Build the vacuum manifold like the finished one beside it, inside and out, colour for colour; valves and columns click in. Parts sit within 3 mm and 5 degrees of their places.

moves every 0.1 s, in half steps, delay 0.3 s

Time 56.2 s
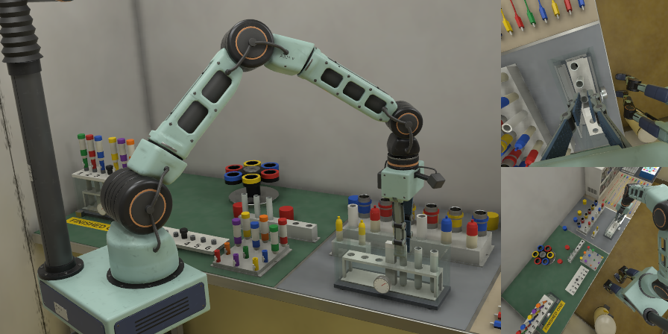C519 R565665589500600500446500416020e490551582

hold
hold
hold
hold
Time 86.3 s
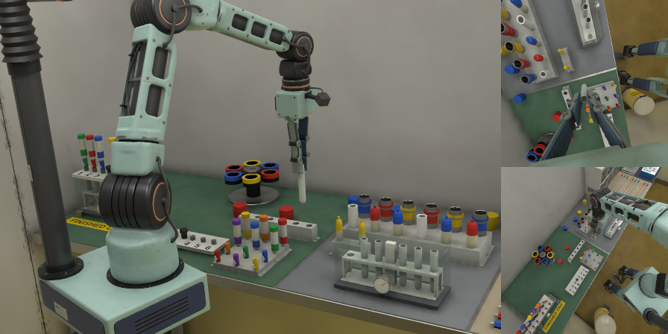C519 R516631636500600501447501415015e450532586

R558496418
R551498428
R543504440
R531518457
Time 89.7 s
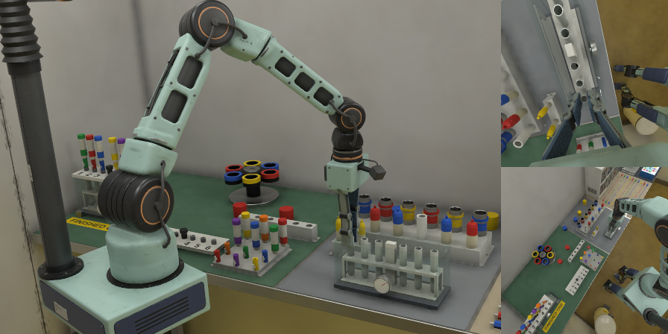C519 R539664605500600500447500415017e471541589

hold
hold
hold
hold
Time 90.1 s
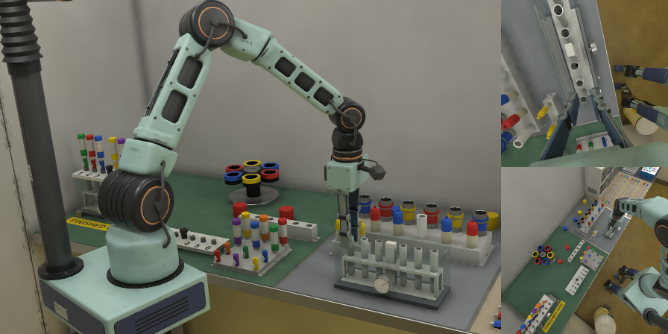C519 R539664605500600500447500415027e471541589

hold
hold
hold
hold
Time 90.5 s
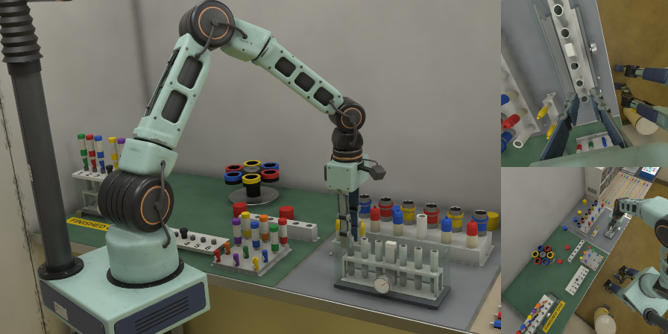C519 R539664605500600500447500415027e471541589

hold
hold
hold
hold
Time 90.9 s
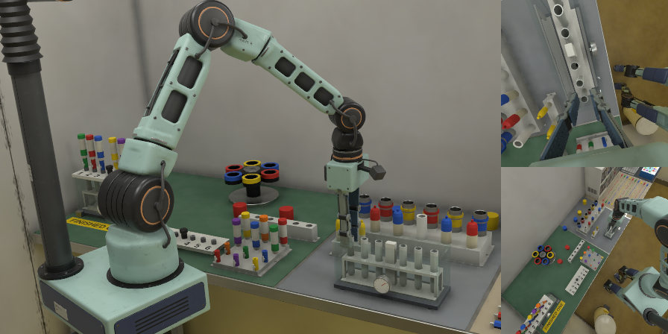C519 R539664605500600500447500415027e471541589

hold
R500490500
R500476500
R498454499
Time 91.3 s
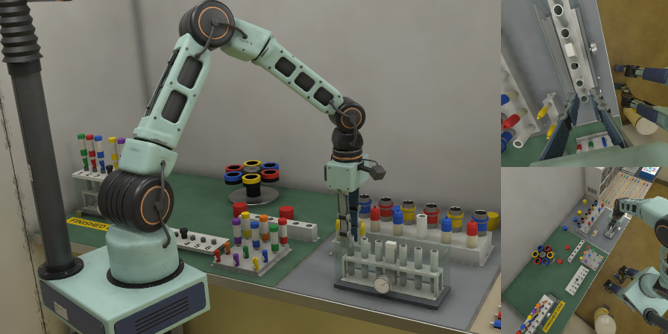C519 R539664605500600500447500415027e471541589

R495438503
R484440512
R469454519500500500511
R450474532
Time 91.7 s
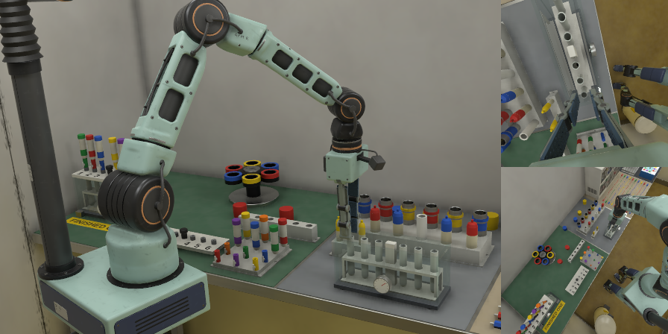C519 R539657605500600500447500415027e468539587

R433494544
R419506554
R412512558
R411514560
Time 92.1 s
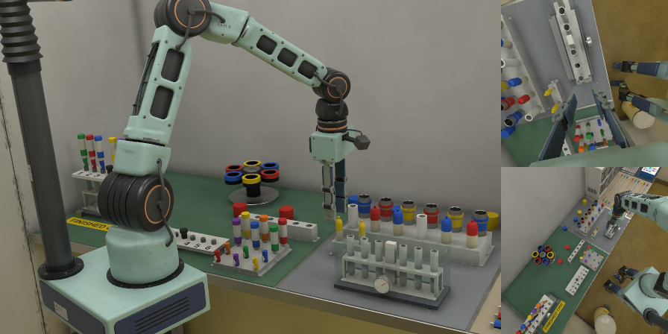C519 R530648611501600500447501415038e460534583

R409516561499498502500
R407516560
R409514559
R409514559e463500515
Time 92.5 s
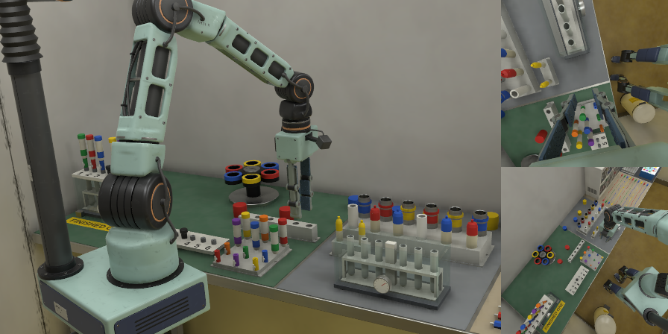C519 R511651623501600500447500415038e451531583

R409516561
R409516561
R409514559
R409514559
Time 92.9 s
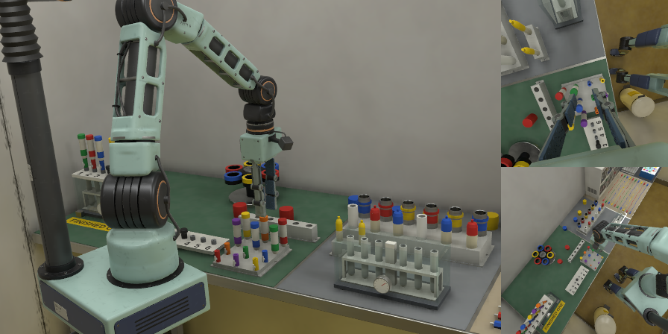C519 R493654634500600500448500415038e443530585

R409514561
R411514561
R411514560500498500500
R411514560
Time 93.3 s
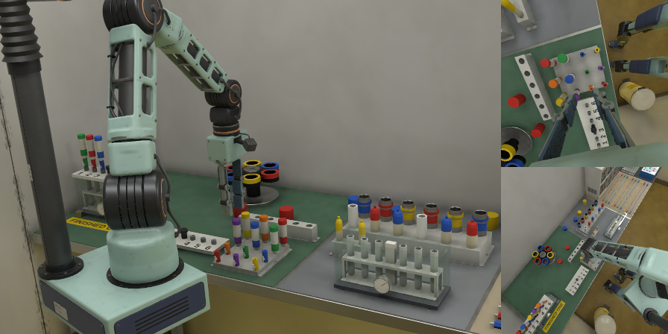C519 R472657648500600500448500415038e436532589

R411516560
R419520554
R431526545
R449540534
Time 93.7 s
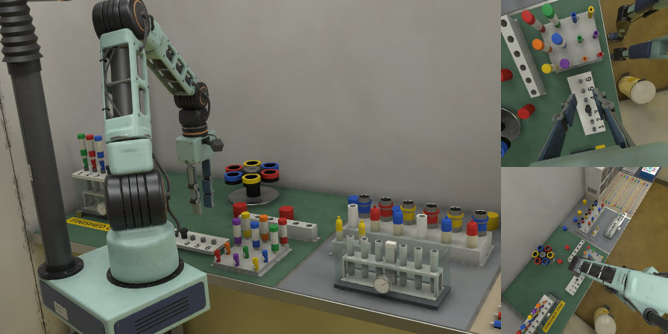C519 R452660661500600499448500414038e428536596

R470552522
R486550510
R494538504
R500522500
